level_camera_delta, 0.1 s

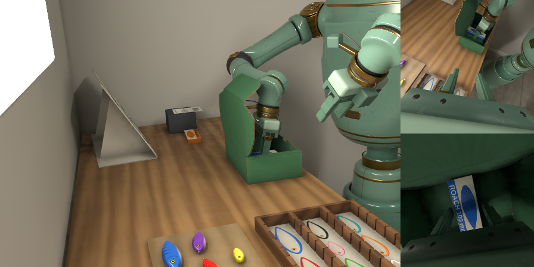R 145 432 1193, -21 98 -3, -18 -1 98, 66. L 260 232 870, -29 75 60, 90 0 44, 40. Base. Camera 466, -2 28 96, 100 7 0

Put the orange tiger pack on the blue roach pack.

R502489500 L500500500 B500500500
